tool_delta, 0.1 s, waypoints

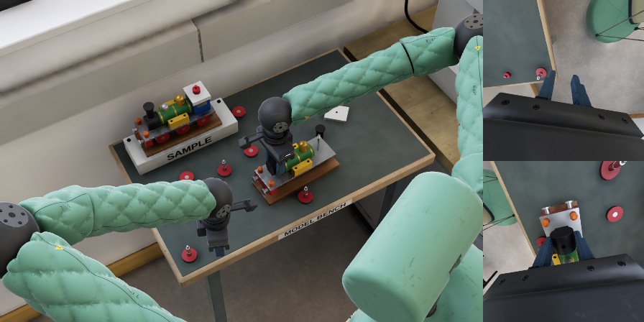R 33 1441 1028, -1 100 0, -53 0 85, 40. L -109 1380 752, 0 100 0, 12 1 -99, 31. Base. Camera 1552, -3 81 59, 100 4 0

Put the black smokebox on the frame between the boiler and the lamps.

R500499511501499499492 L500500500500501499500 B500500500
